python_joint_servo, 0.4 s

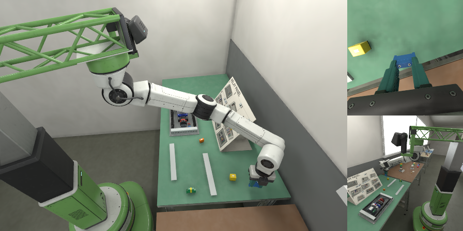R joints 12 65 85 49 -68 -77 61, 775 -400 69, 1 0 -100, 83 -56 1, 29. Torso joints 533. Base. Camera 336 -599 877, 24 69 -68, 91 -40 -9
arm.servo_j([0.201, 1.135, 1.492, 0.862, -1.181, -1.343, 1.070])
arm.gripper.move(0.029)
torso.move(0.533)
base.move(0.000, 0.000, 0.000)

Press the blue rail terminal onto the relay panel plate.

arm.servo_j([-0.110, 1.146, 1.591, 1.286, -1.168, -1.437, 0.919])
arm.gripper.move(0.000)
